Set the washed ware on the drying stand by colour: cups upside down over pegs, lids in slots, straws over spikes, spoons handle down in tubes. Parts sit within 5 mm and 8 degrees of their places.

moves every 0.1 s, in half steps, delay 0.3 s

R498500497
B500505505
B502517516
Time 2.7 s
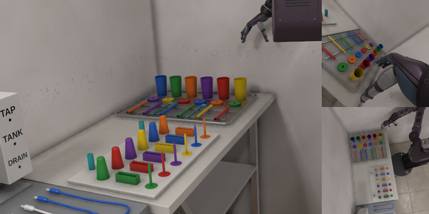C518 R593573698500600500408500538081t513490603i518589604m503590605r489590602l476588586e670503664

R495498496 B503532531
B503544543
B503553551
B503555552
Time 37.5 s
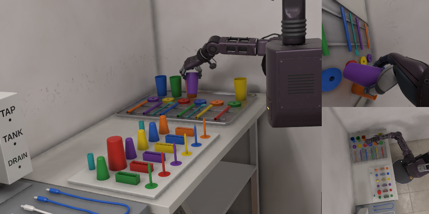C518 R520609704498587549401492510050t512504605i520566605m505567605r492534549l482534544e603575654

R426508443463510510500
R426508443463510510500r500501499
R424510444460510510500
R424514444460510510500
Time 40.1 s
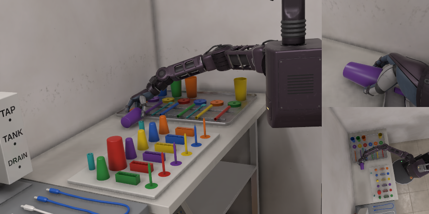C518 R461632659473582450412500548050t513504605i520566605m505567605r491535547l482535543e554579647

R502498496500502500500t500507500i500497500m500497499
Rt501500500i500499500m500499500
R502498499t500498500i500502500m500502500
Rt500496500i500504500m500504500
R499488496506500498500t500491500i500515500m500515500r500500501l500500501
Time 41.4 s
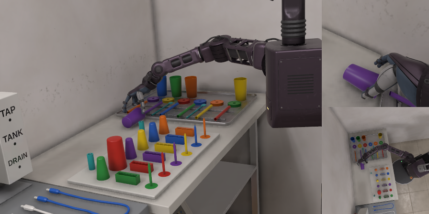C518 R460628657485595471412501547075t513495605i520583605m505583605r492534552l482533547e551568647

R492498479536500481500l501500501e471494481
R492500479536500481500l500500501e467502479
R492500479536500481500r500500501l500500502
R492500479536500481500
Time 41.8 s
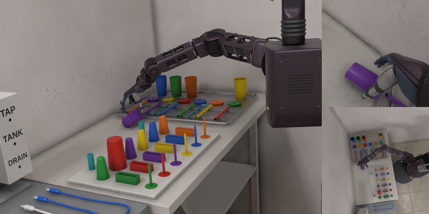C518 R459627655496600492412500547075t513495605i520583605m505583605r492534555l482533548e547564644

R492500479536500481500e460504470
R491500477536500481500e459504465
R492502479536500481500
R492502479536500481500
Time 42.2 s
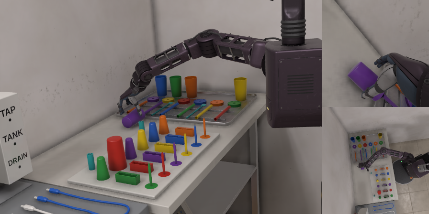C518 R458627651511598519412500548075t513495605i520583605m505583605r492534556l482533550e538563637

R493504478534500482500
R492502479532500483500
R493502480530500483500
R496502485523500488500
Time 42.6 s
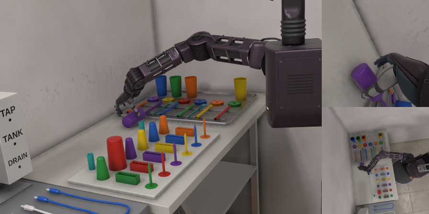C518 R456628649521590539412500548075t513495605i520583605m505583605r492534556l482533550e532564631

R497500490516500491500
R501500494509500496500
hold
hold
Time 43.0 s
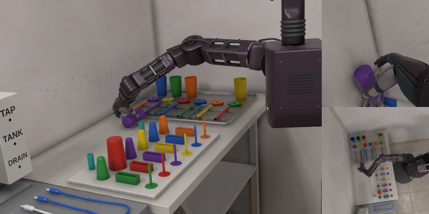C518 R455628646529578555412500548075t513495605i520583605m505583605r492534556l482533550e525565623

R500498497
hold
R503504498t500505500i500495500m500495500
R508514497500502500500
R508520497500504500500t500504500i500496500m500495500
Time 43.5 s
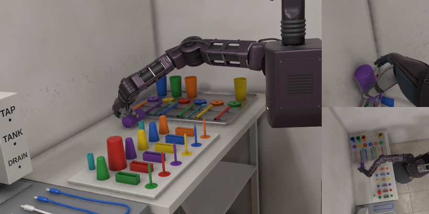C518 R455628646531576557412500548075t513495605i520583605m505583605r492534556l482533550e523566621

R505520496t500504500i500496500m500495500
R502514496t500504500i500496500m500495500
Rt500504500i500496500m500495500
R502502499t500504500i500496500m500495500
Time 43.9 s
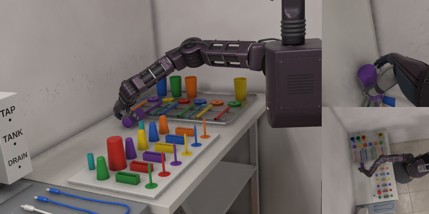C518 R456631646531576556413500549065t513500605i520578605m505578605r492534556l482533550e523568621

R502500499t500504500i500495500m500495500
Rt500504500i500495500m500495500
Rt500504500i500495500m500495500
Rt500504500i500495500m500495500
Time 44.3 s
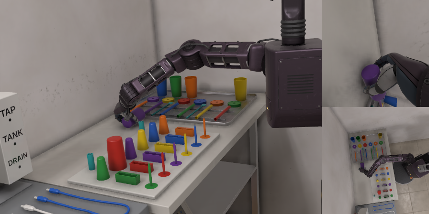C518 R456633645532576556413500549055t513505605i520573605m505572605r492534556l482533550e523569621

Rt500499500i500495500m500499500
Ri500495500
Rt500505500i500499500m500498499
Rt500512499i500498499m500495498r500500498l500500498
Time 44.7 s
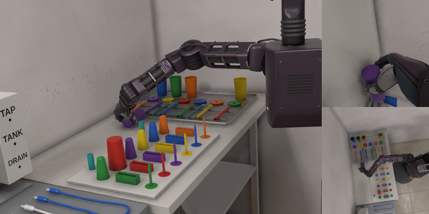C518 R456633645532576556413500549046t513508605i520566605m505566606r492534556l482533550e523569621

Rt501517498i499496499m500493498l501500498
Ri499494499r500500497
R500494497498500501500i499492499m500492498l501500498
R502476496496500501500r500500498
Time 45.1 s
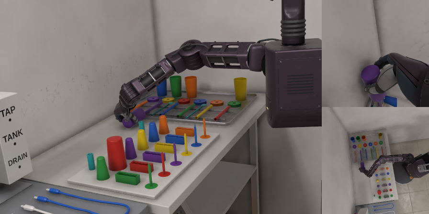C518 R456633645532576556413500549044t513509605i520565605m505566605r492534555l482533549e523569621

R502452493492498503500r500500498l500500498e511466514
R505430484484496505500e523448525
R507420472475492506500m500492499r500500498l500500498e531442532
R506426458466492508500
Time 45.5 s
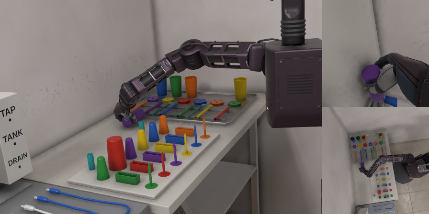C518 R456632645531577555413500549043t513509604i520565605m505566605r492534552l483533547e523568621

R506442448464490509500i500493499r500500498l500501498
R508456440462490509500
R508462434462490509500
R508466434463492510500r500501499l500501499
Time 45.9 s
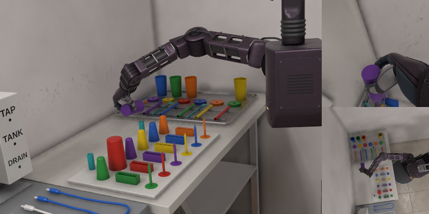C518 R456618640526586543411504545043t513509604i520565605m505565605r492533550l482533545e529558627

R507468432463490510500
R509472431462490509500
R509472431462490509500
R509472431462490509500r500501499e518496514
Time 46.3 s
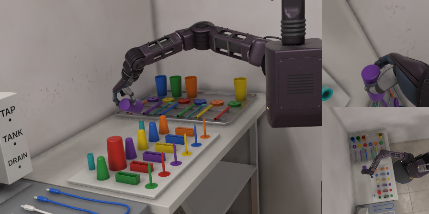C518 R457610626517597518407509536043t513509604i520565605m505565605r492534548l482535543e536554633

R508474434463490510500
R507472432463490510500
R509474431462492509500
R509476431462490509500r499501499
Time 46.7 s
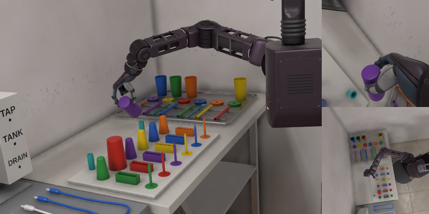C518 R459606613511599496405512528043t513509604i520565605m505565605r492535548l482535543e538554636

R509480431462490509500
R507482432463490510500
R509486431463490510500
R509492431463490510500e502520506
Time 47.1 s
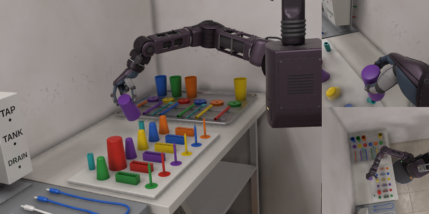C518 R460600597505595469402511517043t513509604i520565605m505565605r491536547l482535543e541556639

R507496432462490509500
R508500430462490509500
R508506430463490510500
R507510432464492509500
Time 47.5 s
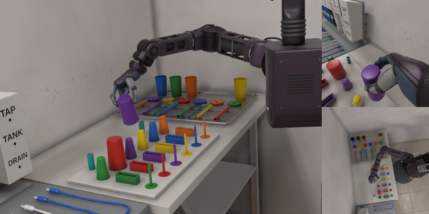C518 R461598585503586449401508509043t513509604i520565605m505565605r491536547l482535543e542560640

R506512438466492508500
R506510451475494506500
R504508465482496506500
R501504482
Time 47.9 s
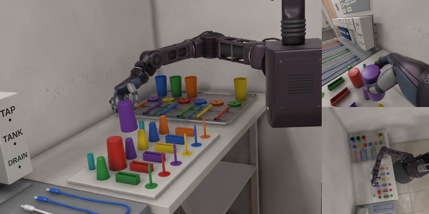C518 R462598569502568427400503500043t513509604i520565605m505565605r491536547l482535543e540568639

hold
hold
hold
R503502498503498500500
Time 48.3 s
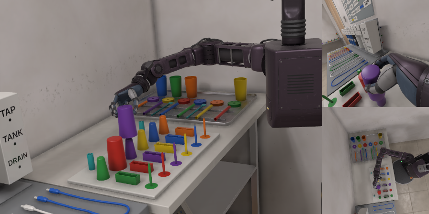C518 R463600563502560420400500498043t513509604i520565605m505565605r491536547l482535543e539572639

R505508496508498501500
R505522496
R502536496506500501500e495502496
R502548496
R500550497
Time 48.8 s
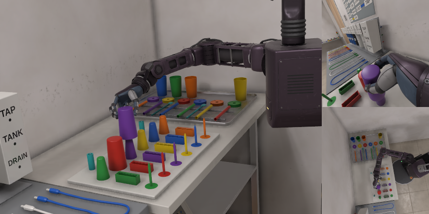C518 R463601563502562422400499497043t513509604i520565605m505565605r491536547l482535543e539571639

R502552499
R502550499
R502540499
R502528499
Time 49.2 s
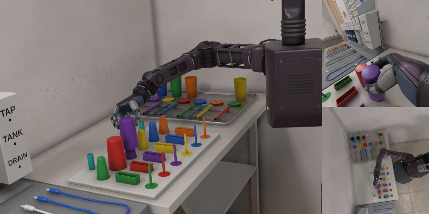C518 R463610563502563422400499497043t513509604i520565605m505565605r491536547l482535543e538574638

R502516499
hold
hold
hold
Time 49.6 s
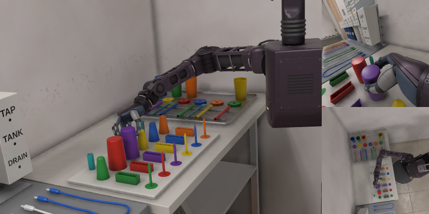C518 R463618563502563422400499497043t513509604i520565605m505565605r491536547l482535543e538579637

R503498498501502502500t501507500i500497500m500496499
Rt499500500i500499500m500499500
R502498496500502500500t500498500i500502500m500502500
R502494499t500496500i500504500m500504500
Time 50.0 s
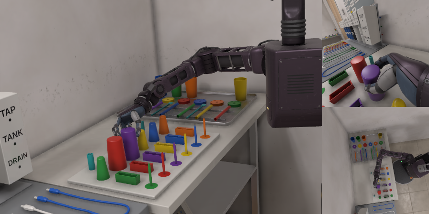C518 R463618563502563423400499497044t513509604i520565605m505565605r491536547l482535543e538578637

R505478504502500499500t500491500i500513500m500513500r500500501l500500501
R511460514504500499500t500487500i500515500m500516500r501497503l500499503
R532454536511504502500t500492500i500512500r500498505
R552458561518508501500m500505500r500499503l501499504
